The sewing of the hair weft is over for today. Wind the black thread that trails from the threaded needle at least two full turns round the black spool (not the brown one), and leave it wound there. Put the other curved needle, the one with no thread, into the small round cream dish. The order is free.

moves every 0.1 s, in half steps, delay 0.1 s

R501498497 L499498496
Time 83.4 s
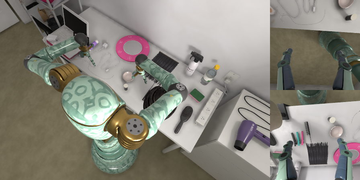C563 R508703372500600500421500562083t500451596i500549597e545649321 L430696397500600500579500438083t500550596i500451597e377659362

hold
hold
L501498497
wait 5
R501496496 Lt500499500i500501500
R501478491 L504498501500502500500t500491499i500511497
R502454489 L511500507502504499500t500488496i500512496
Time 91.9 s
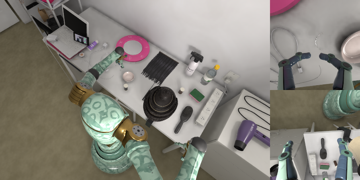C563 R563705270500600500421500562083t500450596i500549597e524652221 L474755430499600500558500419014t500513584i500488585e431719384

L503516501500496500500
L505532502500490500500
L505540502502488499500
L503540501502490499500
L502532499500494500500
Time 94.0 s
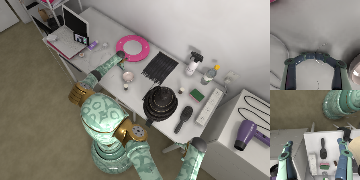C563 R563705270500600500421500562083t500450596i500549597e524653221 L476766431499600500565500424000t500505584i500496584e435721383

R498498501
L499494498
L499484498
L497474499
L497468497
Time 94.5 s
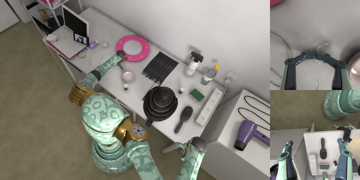C563 R563705270500600500421500562083t500450596i500549597e524653221 L476764431499600500565500424000t500505583i500496584e435721383

L497466499
L498466501
L497478499
L497490499
hold
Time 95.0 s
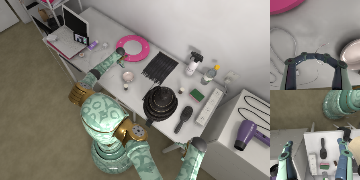C563 R563705270500600500421500562083t500450596i500549597e524653221 L476757431499600500565500424000t500505583i500496584e434719384

hold
L510494481
L524488461499500498500
L535484445
L542482434
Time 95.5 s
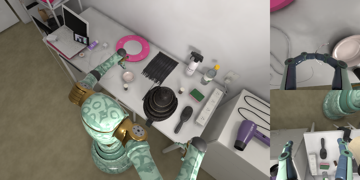C563 R563705270500600500421500562083t500450596i500549597e524653221 L479755426500600500565500424000t500505583i500496584e434721383

L543484431
L540488439e512508491
L530500453e504500501
L517510470e502500499
L507508485
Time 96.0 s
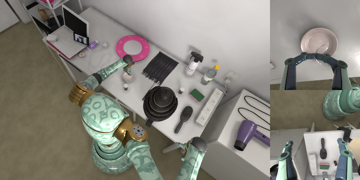C563 R563705270500600500421500562083t500450596i500549597e524653221 L490754410500600500565500424000t500505583i500496584e436724380

hold
L497500499
hold
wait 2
L496514501
L494528502
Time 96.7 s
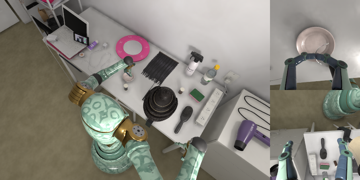C563 R563705270500600500421500562083t500450596i500549597e524652221 L490755410500600500565500424000t500505583i500496584e436725379

L496534501
L498532501
L497526499
L497520499
L497512499
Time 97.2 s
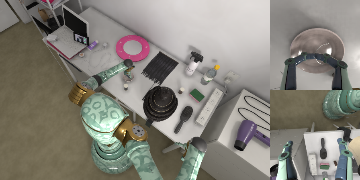C563 R563705270500600500421500562083t500450596i500549597e524652221 L490763410500600499565500424000t500505583i500496584e436726378

hold
hold
L498496501i500504498
L498494501t500499500i500501500
L497486499t500501500i500499500
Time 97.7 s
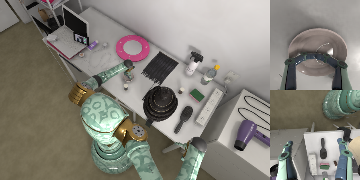C563 R563705270500600500421500562083t500450596i500549597e524652221 L490764410500600499565500424000t500505584i500496584e436727377

L497476499t500507501i500492500
L494458500
L484446504500498500500i500493501
L456446514500492500500e458474526
L429456521502486499500t500501500e426460535
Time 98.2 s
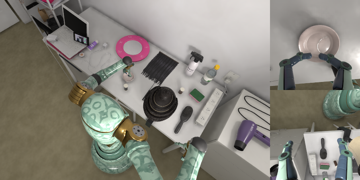C563 R563705270500600500421500562083t500450596i500549597e524652221 L487754411500600499566500425012t500512585i500489584e435725379

L408474527502482499500e408454527
L396492531500482500500e408462510
L393498532500482500500
L394500532499482498500
L394498532501482497500
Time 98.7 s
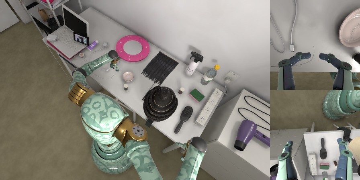C563 R563705270500600500421500562083t500450596i500549597e524652221 L459750419501600500578500438014t500512585i500488585e408714382

L393498532502484499500
L393500532500484500500
L394500532500482500500
L394500532502482499500
L394498532502482499500
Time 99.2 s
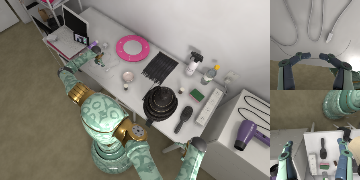C563 R563704270500600500421500562083t500450596i500549597e524652221 L433750427501600501586500450014t500512585i500488585e394706378

L394498532500482500500
L394500532500482500500
L394500532503482501500
L398500530503482501500
L413508525502484499500
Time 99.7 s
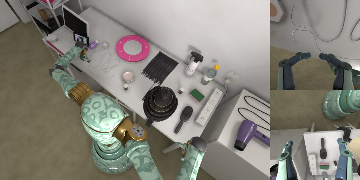C563 R563704270500600500421500562083t500450596i500549597e524653221 L405750436501600502594500465014t500512585i500488585e386698376

L430520519502484499500
L457530511500482500500
L481532505500484500500
L496522499500490500500
L499506498
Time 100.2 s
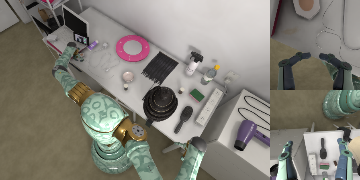C563 R563704271500600500421500562083t500450596i500549597e524653221 L392757440501600503598499479014t500512585i500488585e389701377

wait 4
L501498497
hold
hold
hold
L503510508503496501500
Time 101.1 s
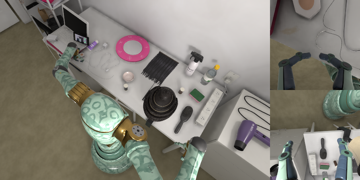C563 R563704271500600500421500562083t500450596i500549597e524653221 L392757440501600503598499480014t500512585i500488585e389701377

L504524516503494501500
L505532515500492500500
L504532511500492500500
L502526506
L500520500
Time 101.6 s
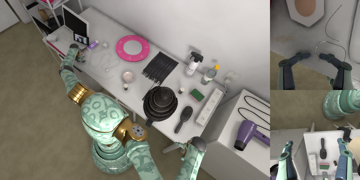C563 R563704271500600500421500562083t500450596i500549597e524653221 L393764443501600504599500485014t500512585i500488585e396705380

L499512498
L501504497
hold
Lt500501501
Lt500496501i500504501
hold
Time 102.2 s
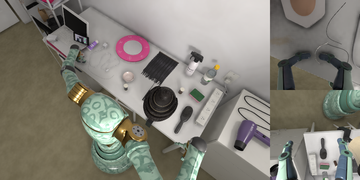C563 R563705270500600500421500562083t500450596i500549597e524652221 L393766444500600504599500485013t500512583i500488584e398706381

Li500504501
Lt500497501i500504501
Li500504501
Lt500498501i500504501
Lt500497501i500504501
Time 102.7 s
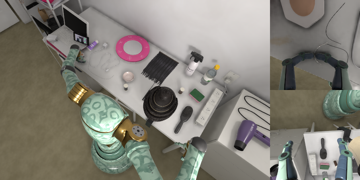C563 R563705270500600500421500562083t500450596i500549597e524653221 L394766444500600504599500485002t500506584i500493584e398706381

Li500504501
Lt500497501i500504501
Lt500501500i500501500
Lt500498498i500505497
Li500505496
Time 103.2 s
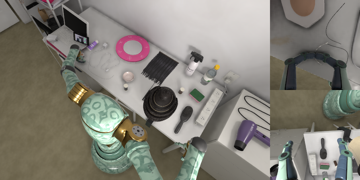C563 R563705270500600500421500562083t500450596i500549597e524653221 L394766444500600504599500485000t500505584i500496584e398706381

L499502496i500505497
L499494496
L499484498i500505498
L499472498
L499468498i500505497
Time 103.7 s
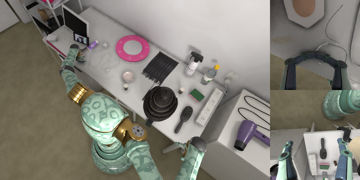C563 R563704271500600500421500562083t500450596i500549597e524653221 L394764444501600504599500485000t500505584i500496584e397706381

L499466498t500497498
L499468498
L499478498
hold
hold
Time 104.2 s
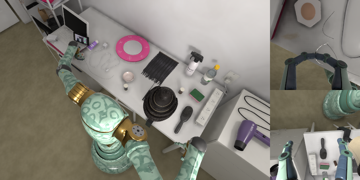C563 R563704270500600500421500562083t500450596i500549597e524652221 L393757444500600504599500485000t500505584i500496584e393703380

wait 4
L514498484500508500500
L532498470500516500500
L546496458500518500500
L558498449500518500500
L569498439500518500500
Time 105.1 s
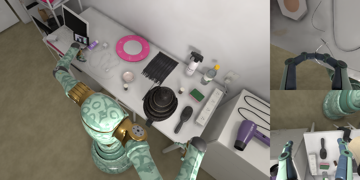C563 R563704270500600500421500562083t500450596i500549597e524652221 L399757438501600504597500477000t500505584i500496584e388702376

L576498432499518498500
L579498429499518498500
L579498431500520500500
L579498431500520500500
L579498431500518500500
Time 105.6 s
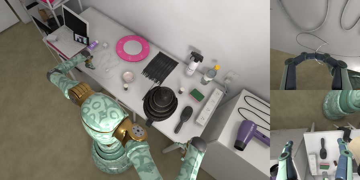C563 R563704270500600500421500562083t500450596i500549597e524653221 L422757420501600503591500458000t500505584i500496584e383701370

L577498432500518500500
L577496432499518498500
L577498432499518498500
L577498432500520500500
L579498431500520500500
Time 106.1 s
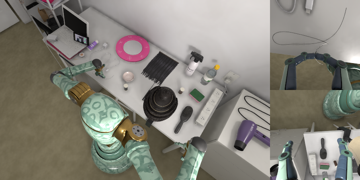C563 R563705270500600500421500562083t500450596i500549597e524652221 L441757403502600503584500445000t500505584i500496584e386707370

L577498432500518500500
L571498436500518500500
L564498443499518498500
L553498453499518498500
L540500464500518500500
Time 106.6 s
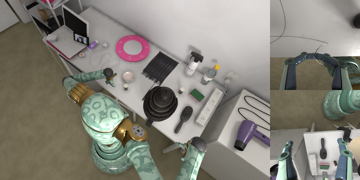C563 R563705270500600500421500562083t500450596i500549597e524652221 L463756385503600502571500430000t500505584i500496584e401722371

L522500479500512500500
hold
hold
hold
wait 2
L496500499
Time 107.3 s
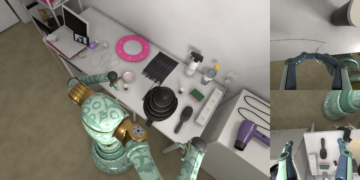C563 R563705270500600500421500562083t500450596i500549597e524652221 L467757382503600502566500425000t500505584i500496584e404724371

hold
hold
hold
L515500484
L535500468
L548498457e550518508
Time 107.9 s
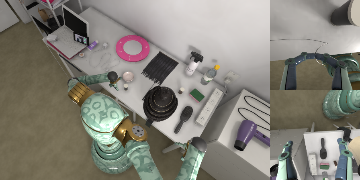C563 R563705270500600500421500562083t500450596i500549597e524652221 L468757380503600502566500425000t500505584i500496584e405725371

L554498455e557516511
L563498456e572516510
L574498458e582514509
L579500478
L577500500
